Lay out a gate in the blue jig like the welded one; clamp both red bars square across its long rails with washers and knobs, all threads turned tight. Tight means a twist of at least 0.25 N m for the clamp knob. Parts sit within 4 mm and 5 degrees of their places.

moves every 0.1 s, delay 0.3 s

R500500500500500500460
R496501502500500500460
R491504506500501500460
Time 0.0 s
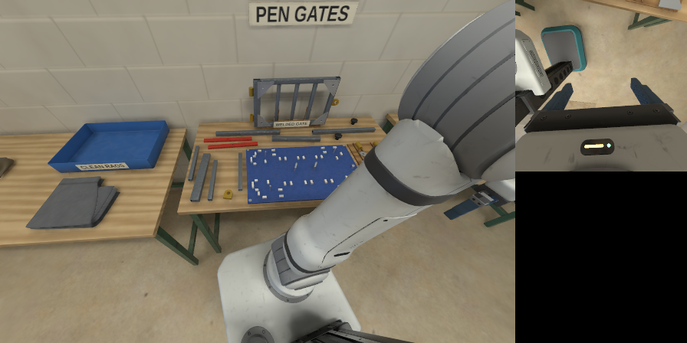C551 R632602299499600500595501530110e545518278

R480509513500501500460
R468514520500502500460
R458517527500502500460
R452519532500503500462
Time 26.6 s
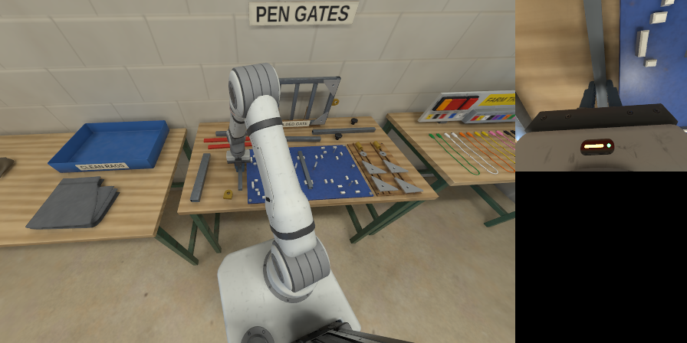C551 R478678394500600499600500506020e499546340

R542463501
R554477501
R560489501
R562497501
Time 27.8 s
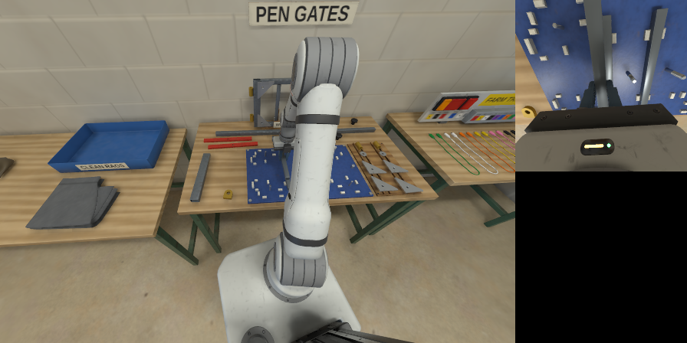C551 R539659395499600499600501506020e532533331

R563500502
R563501502
R560504502
R551510501
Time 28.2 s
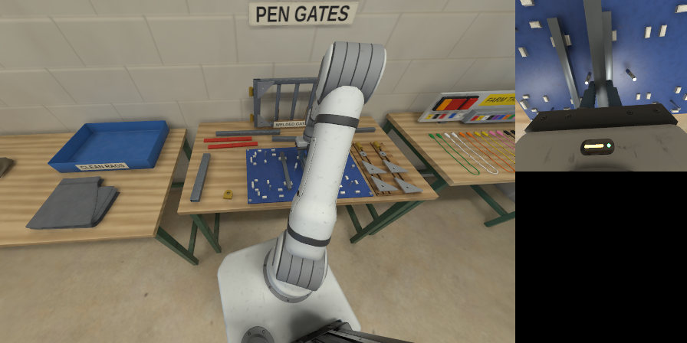C551 R565659396499600499600501506020e544536332

R540515501
R524516501
R510513501
hold
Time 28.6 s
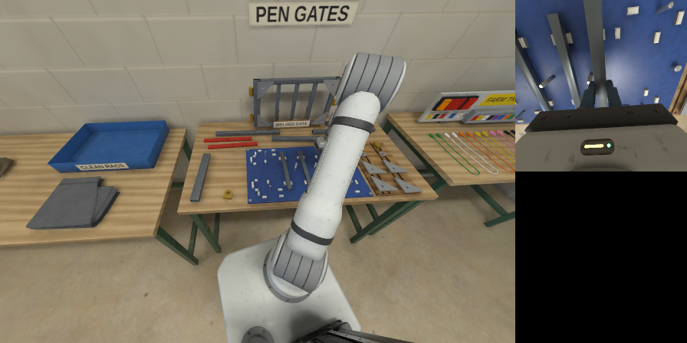C551 R586663396499600499600501506020e556542334

R499502500
hold
R500499499
hold
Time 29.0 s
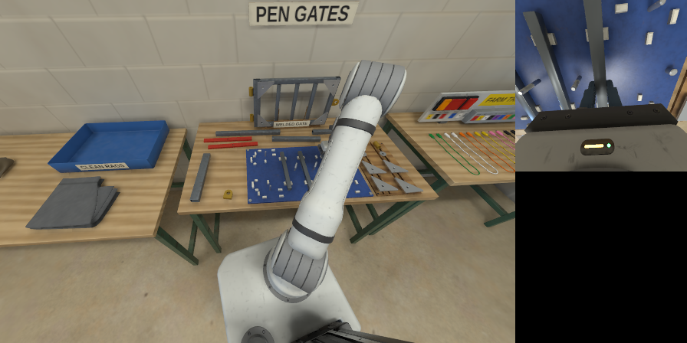C551 R589667396500600500600501506020e558544336

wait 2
R500504500
R500509500
R500515499
R500517500
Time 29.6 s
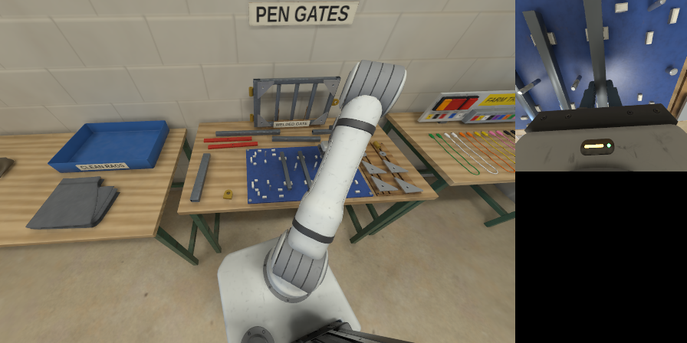C551 R589667396499600500600501506020e558544336

R500515500
R500511500
R500508500
R500507499
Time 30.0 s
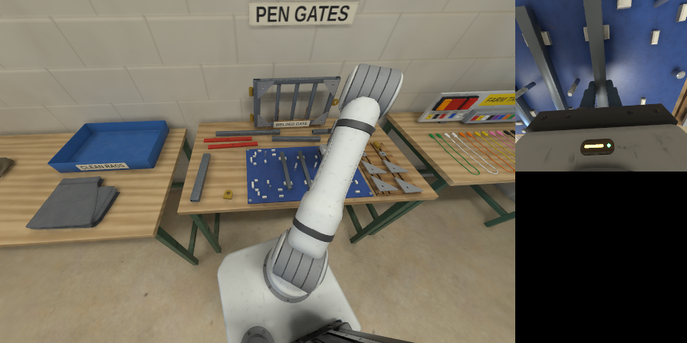C551 R589674396499600499600501506020e559548339

R500505500
R500503500
hold
hold
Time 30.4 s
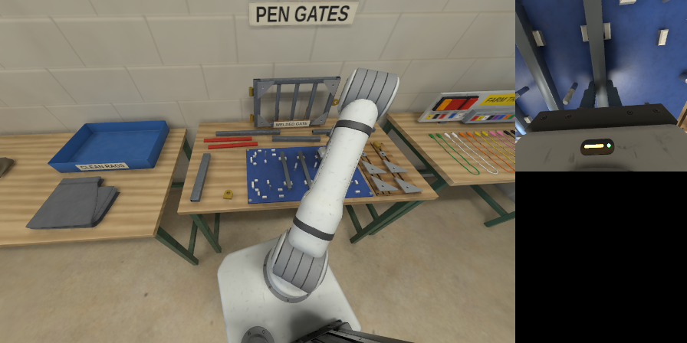C551 R589677396499600499600501506020e560550341

R500500500500500500510
R500500499500500500509
hold
hold
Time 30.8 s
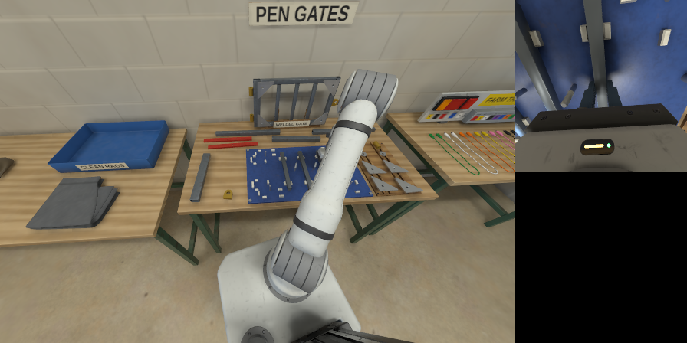C551 R589678396499600500600501506020e560550341

R500499500
R500493500
R500485500
R500471500
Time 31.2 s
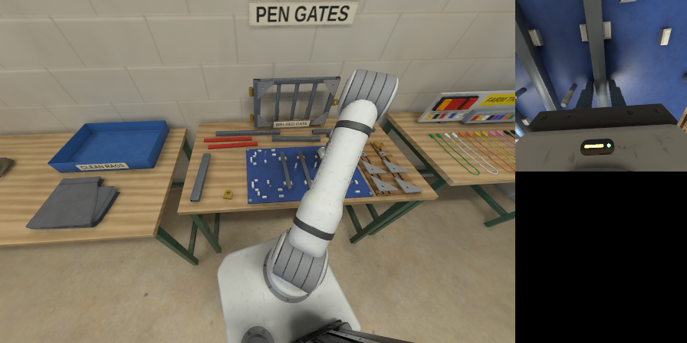C551 R589678396499600499600501506029e560550341

R500460500
R500456500
R500461500
R500473500
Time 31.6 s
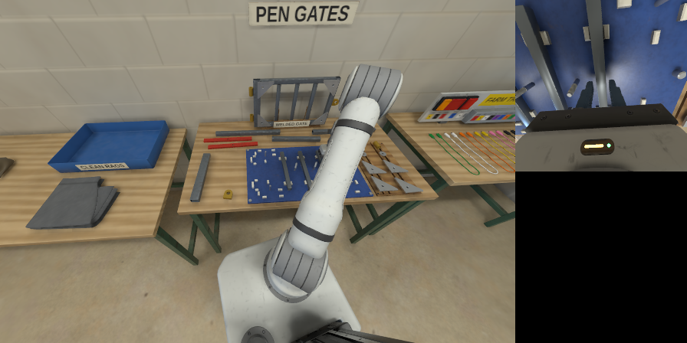C551 R589667396499600500600501506029e558544336

R500485500
R500494500
hold
hold
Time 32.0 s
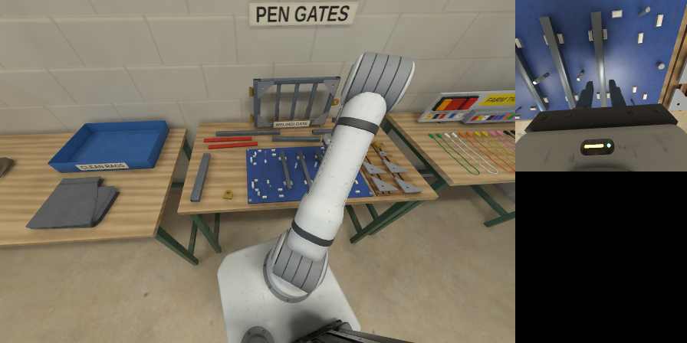C551 R589655396500600500600501506029e555539331

hold
R500497500
R500491500e500491500
R500483500e500482500
R500476500e500477500
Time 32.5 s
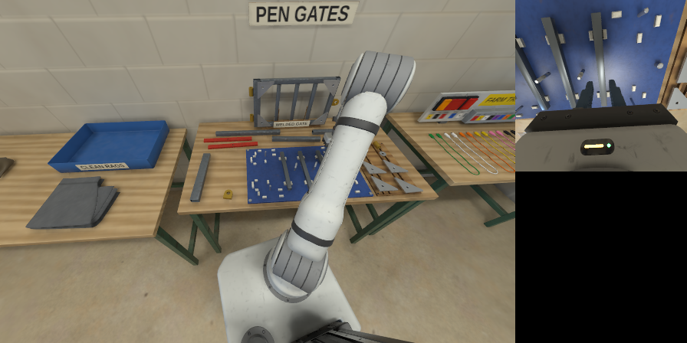C551 R589655396499600499600501506029e555539331

R500473499e499476498
R500474500e499477498
R500478500e500479500
R500482500e501481502
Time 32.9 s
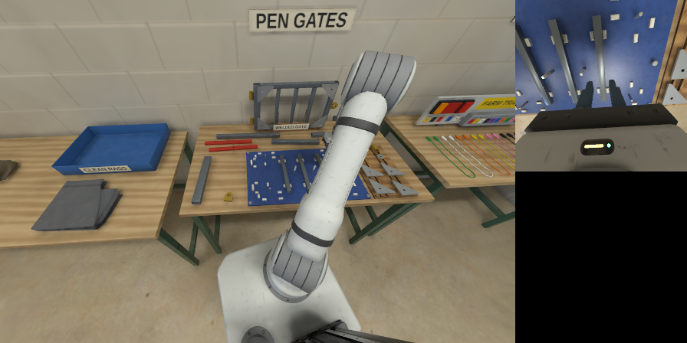C551 R589654396499600499600501506029e555538330

R500488500e501484503
hold
hold
R500501500
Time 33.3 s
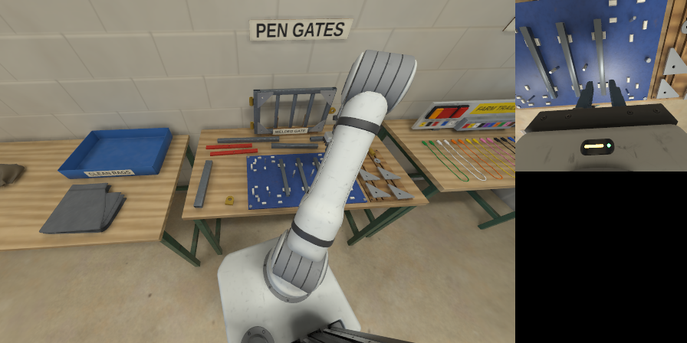C551 R589654396499600500600501506029e555539331

hold
hold
B497500501
B488500505
B476500511
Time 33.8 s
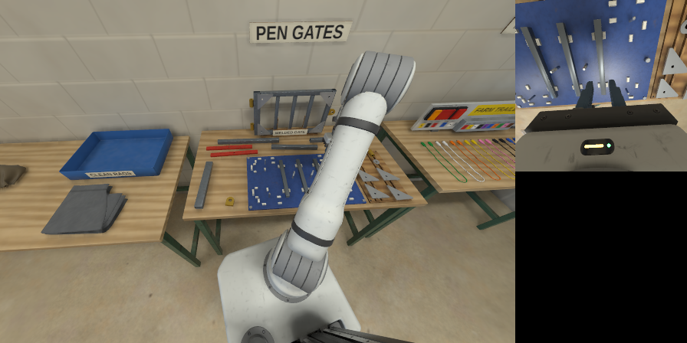C551 R589655396499600499600501506029e555539331

B464499518
B456499523
R500499499 B452500526
B453500528
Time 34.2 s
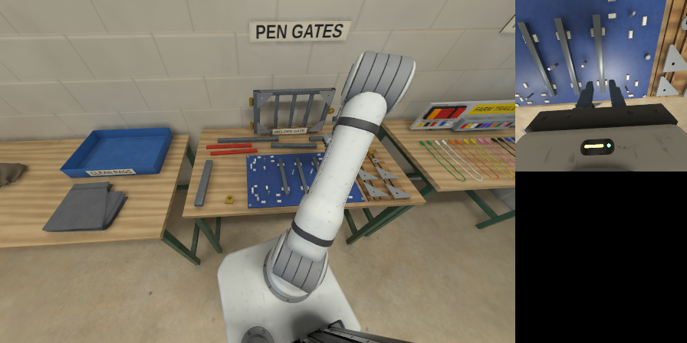C551 R589655396500600499600501506029e556539330

B458499529
R499500500 B466499526
B478499521
B490499512
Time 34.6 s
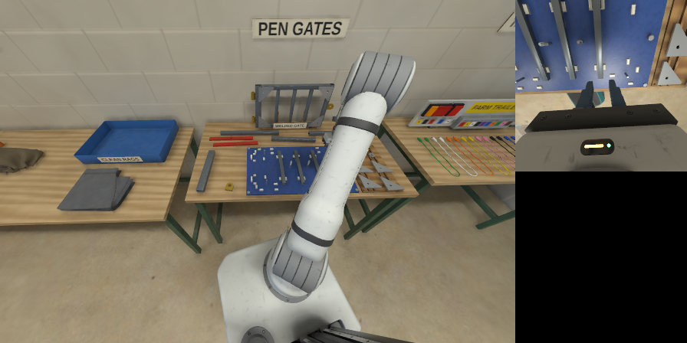C551 R589655396499600500600501506029e555539330

R500501502 B491499497
B482499477
R502498497 B471500454
R503497495 B462500432
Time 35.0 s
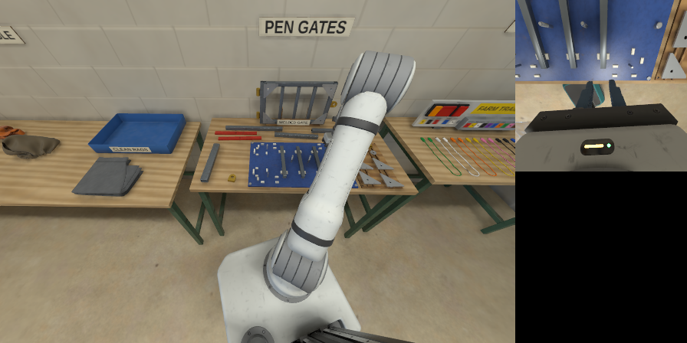C551 R589655396499600500600501506029e555539330

R502500499 B456500416
R502501500 B455501404
R502499498500501500500 B457502400
R500499499 B463500404
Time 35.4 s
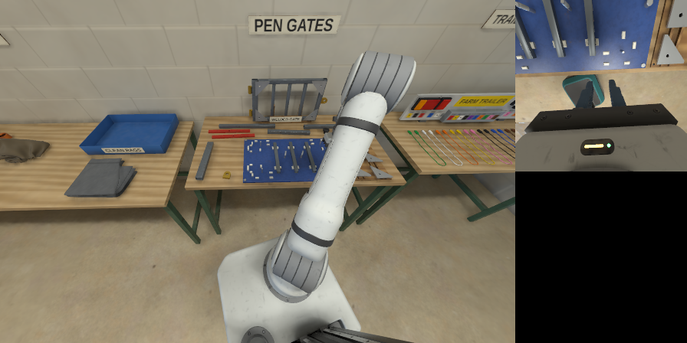C551 R589655396500600499600501506029e557539328

B472501413
R499501502 B482502433
B494502453
R498501503 B505503468
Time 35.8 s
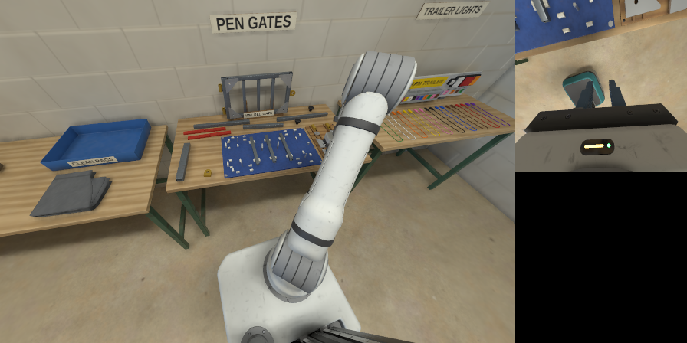C551 R589655396499600499600501505029e557539329

B513504471
B521504462
B529503449
R501501501 B536502435
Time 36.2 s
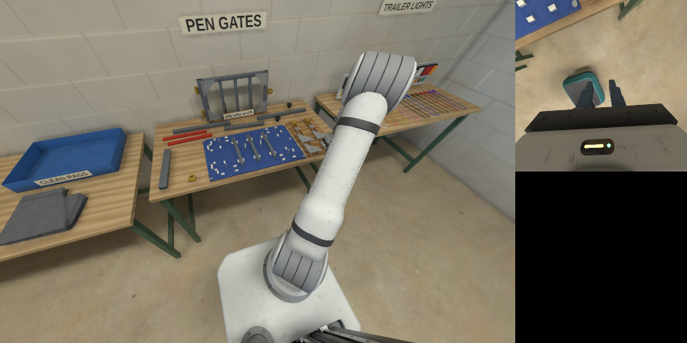C551 R589655396499600499600501505029e555539332

B542501423
B546499414
R501500500 B549497407
B549495404
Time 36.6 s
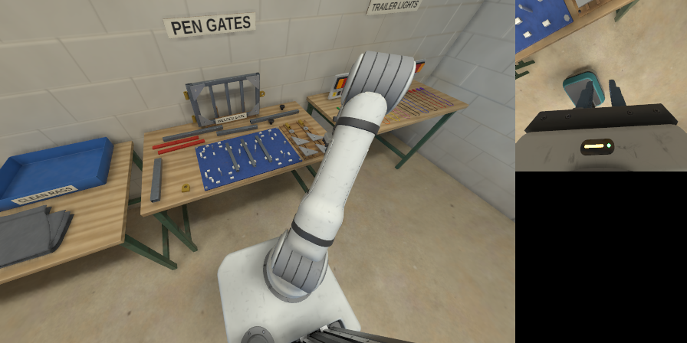C551 R589655396499600499600501505029e556539333

B548493408
B545491417
B540489431
B533488447
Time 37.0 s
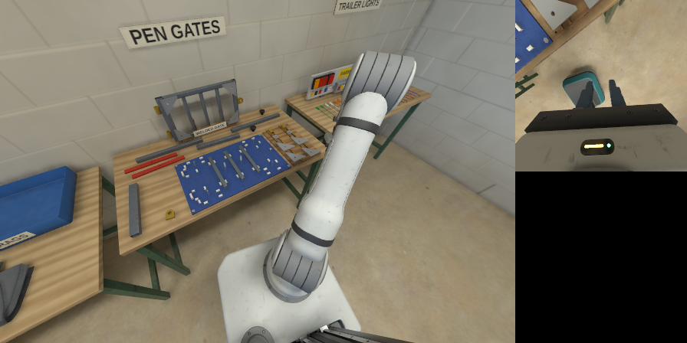C551 R589655396500600499600501505029e557539332

B526486467
R499500500500499500500 B517484488
R498500500
B506482513
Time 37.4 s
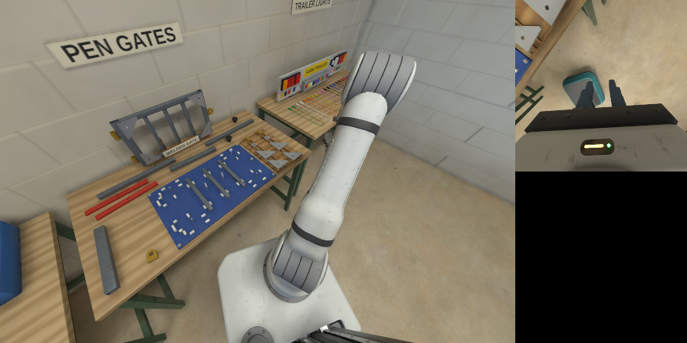C551 R589655396499600499600501505029e556539331

B513483517
R500500502 B522484528
B530485547
R498500501 B537487567
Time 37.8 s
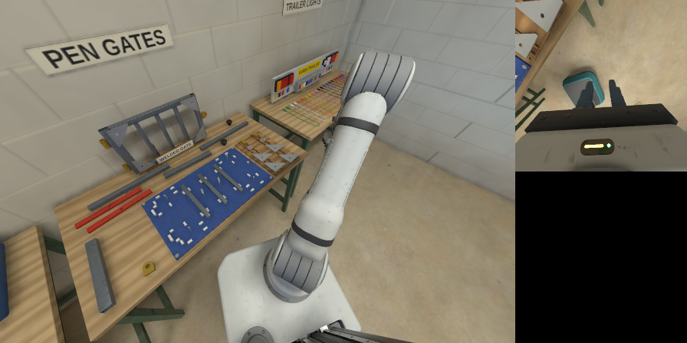C551 R589655396499600499600501506029e555539333

B543489584
R498501502 B548491597
B550493605
B552495610
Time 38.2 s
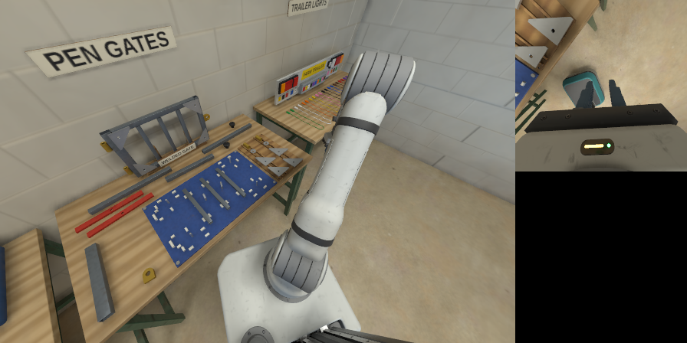C551 R589655396499600499600501506029e555539331

R499499500 B551498612
B549500609
R499500500 B544502604
B539504590
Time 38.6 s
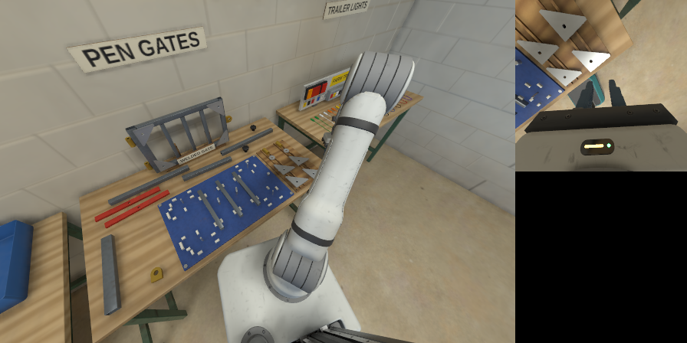C551 R588655396499600499600501506029e552539334

R500500499 B532507571
B523508550
R502499498 B513510528
R503499497
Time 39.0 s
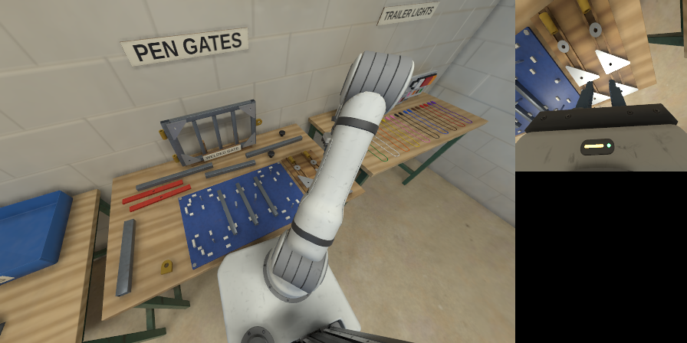C551 R588655396500600499600501506029e553539333

R503499497
hold
hold
hold
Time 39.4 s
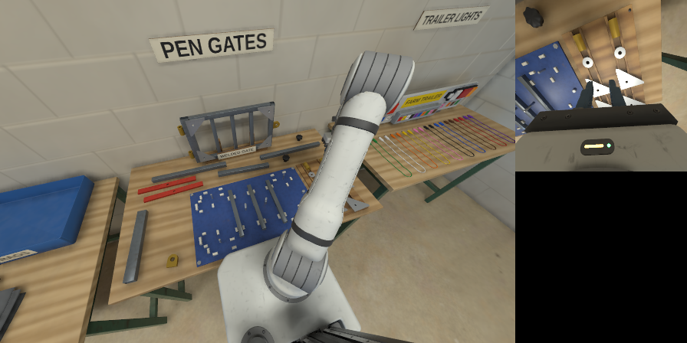C551 R589655396500600499600500506029e555539331

hold
R494502503500495500509 B500500500
R485505509500489500500
R471509517500479500500
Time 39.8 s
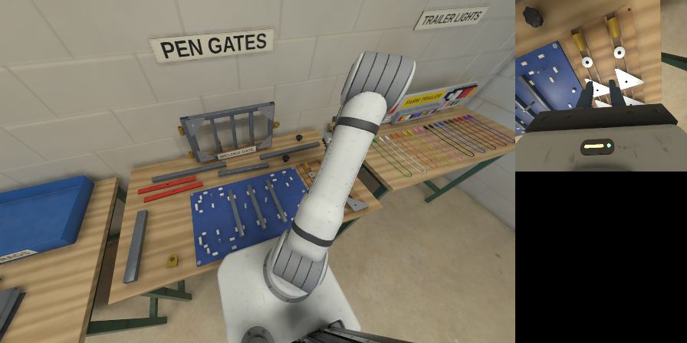C551 R589655396500600499600501506029e555539331

R459513524500470500500
R450516529500462500500
R446517532500459500500
R444518533500458500500
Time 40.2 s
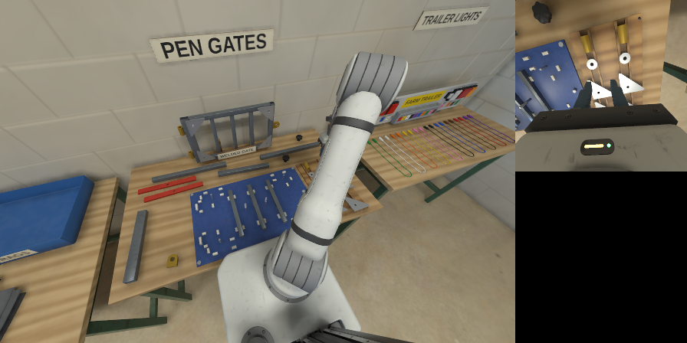C551 R583657399500600499598501521038e553540334

R444518533501458501500
R444518533501458501500
R445518533500458501500
R444518533500458500500
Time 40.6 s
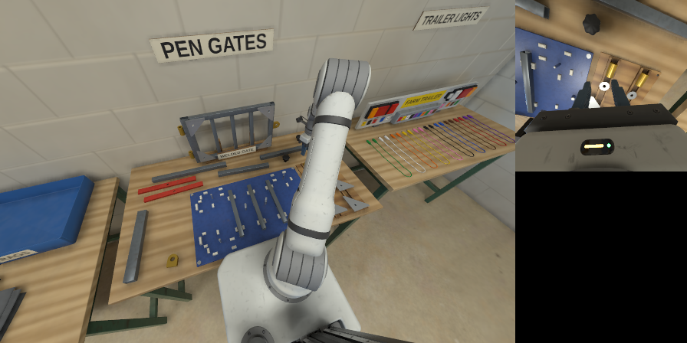C551 R558665414500600499565501576038e541548346

R445519532501459500500
R451520528501463500500
R460519524500469501500
R474516516500479501500
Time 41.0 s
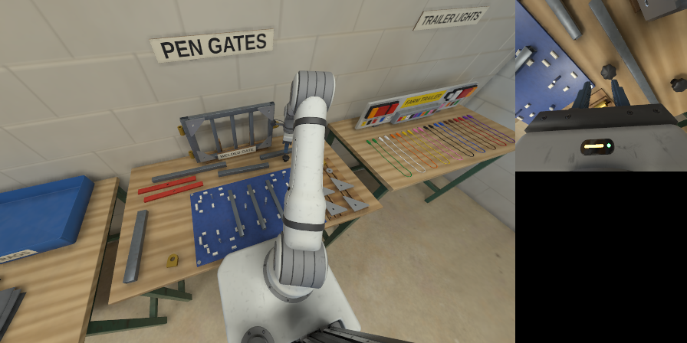C551 R535673428500600499510501599038e529558356

R486512508501489501500
R495506502501496500500
hold
hold
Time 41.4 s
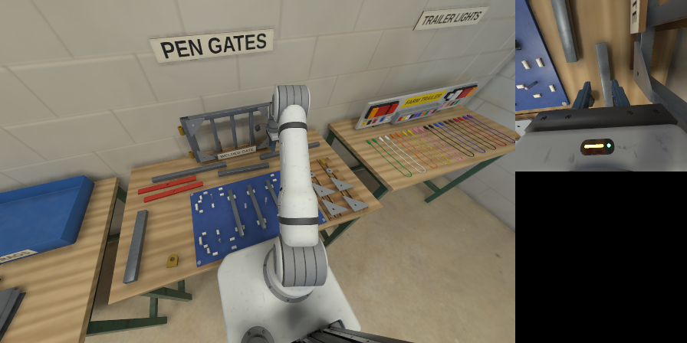C551 R521680436500600499471501596038e523567361

hold
hold
hold
R500500500
hold
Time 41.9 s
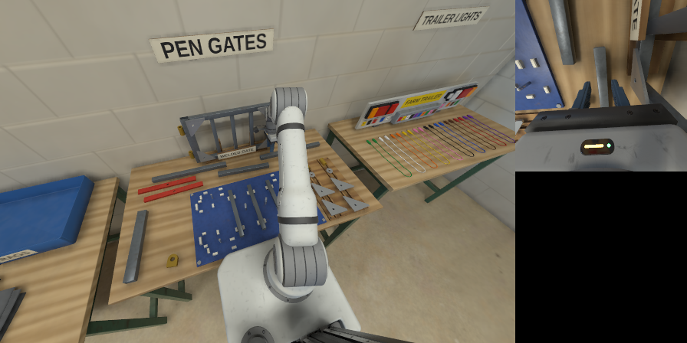C551 R520681437500600499470501595038e522568362

hold
R505499502
R513499504
R525500508
R534501511
R541504514
R544507515
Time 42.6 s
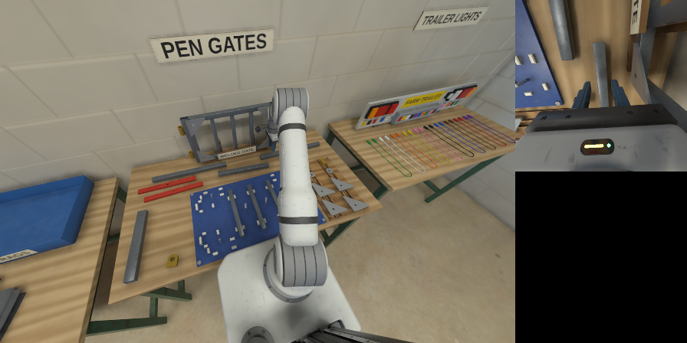C551 R525681439500600499470501595038e525569362

R542515514
R537522512
R524530508
R511532503
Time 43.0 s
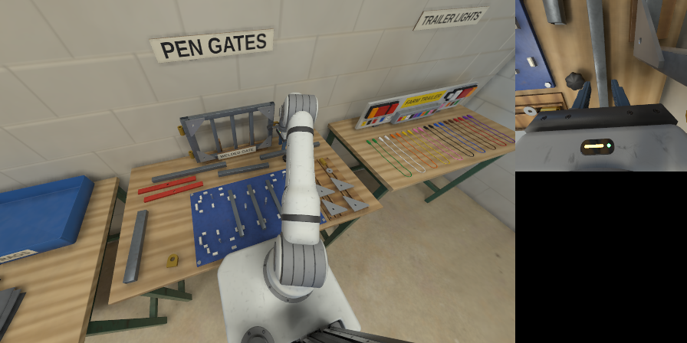C551 R542684444500600499470501595038e535577366

R502525500
R500514500
R500505500
hold
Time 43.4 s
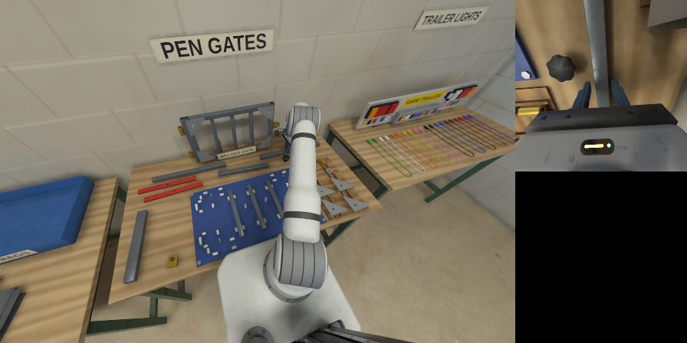C551 R549696446500600499470501595038e538587369

hold
R500500500500500500462
hold
hold
hold
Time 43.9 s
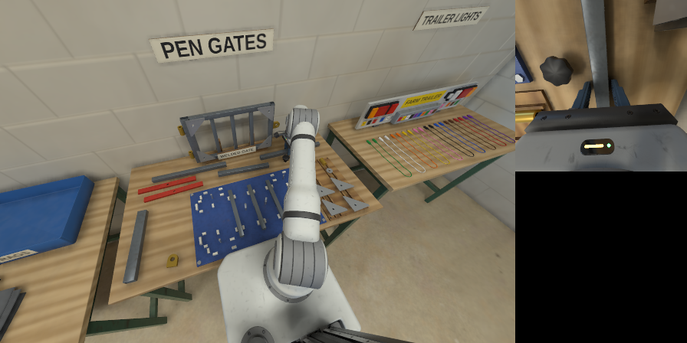C551 R549698446500600499470501595038e538588369

hold
hold
hold
hold
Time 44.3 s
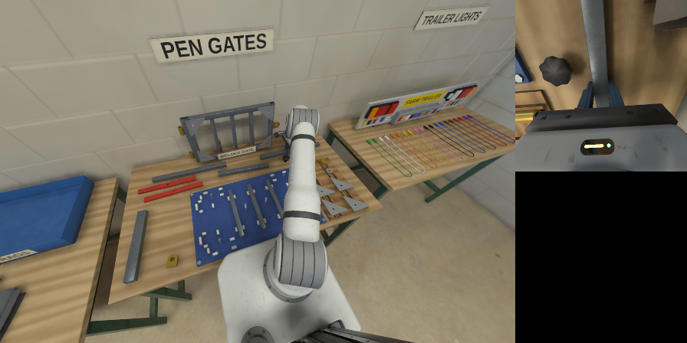C551 R549698446500600499470501595025e538588369

R500492499
R499483499
R495465496
R489451489
R477451477
R466462466
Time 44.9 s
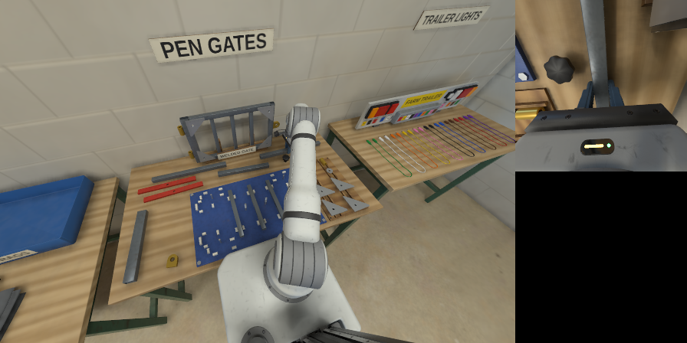C551 R548694446499600499470501595025e538586368

R458478458
R454489455
R453497452
R453498452
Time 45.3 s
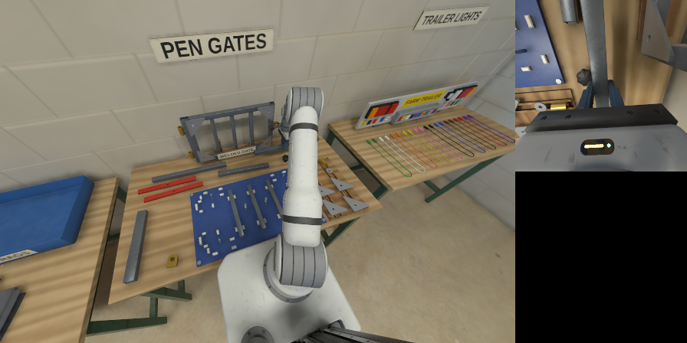C551 R535677433500600500470500595025e531563359

R453498453
R453497453
R453498453
R453498453
